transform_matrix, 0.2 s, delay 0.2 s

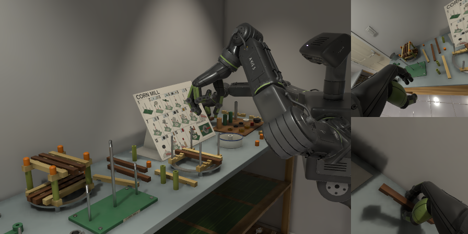R 588 -600 20, 9 -4 -99, 92 -37 10, 31, tips 15 24 125, 24 70 126, 6 70 125, -10 40 66, -21 39 60. L 386 287 308, -1 1 -100, -100 -10 1, 33, tips 15 -23 125, 24 -71 125, 6 -71 125, -10 -40 66, -22 -39 59. Base. Camera 199 1220 545, 28 -92 -26, -96 -28 -2
right matrix: 0.372 0.924 0.092 0.588 0.928 -0.370 -0.044 -0.600 -0.007 0.102 -0.995 0.020; gripper: 0.031; thumb: 0.015 0.024 0.125; index: 0.024 0.070 0.126; middle: 0.006 0.070 0.125; ring: -0.010 0.040 0.066; little: -0.021 0.039 0.060
left matrix: 0.095 -0.995 -0.007 0.386 -0.995 -0.095 0.008 0.287 -0.009 0.007 -1.000 0.308; gripper: 0.033; thumb: 0.015 -0.023 0.125; index: 0.024 -0.071 0.125; middle: 0.006 -0.071 0.125; ring: -0.010 -0.040 0.066; little: -0.022 -0.039 0.059
base: 0.000 0.000 0.000

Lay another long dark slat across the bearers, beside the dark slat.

right matrix: 0.371 0.929 -0.007 0.586 0.929 -0.371 -0.011 -0.599 -0.013 -0.002 -1.000 0.018; middle: 0.007 0.069 0.125; little: -0.021 0.039 0.059
left matrix: 0.095 -0.995 -0.007 0.386 -0.995 -0.095 0.008 0.287 -0.008 0.006 -1.000 0.308; thumb: 0.015 -0.022 0.125; little: -0.021 -0.039 0.059
